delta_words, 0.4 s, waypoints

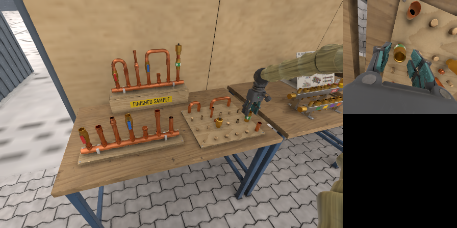R 485 572 790, 0 100 0, -96 0 -27, 52. Base. Head -14 37. Camera 649, 0 60 80, 100 0 0

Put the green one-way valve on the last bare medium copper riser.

R down 35 tipaway 0 B500500500 E500500
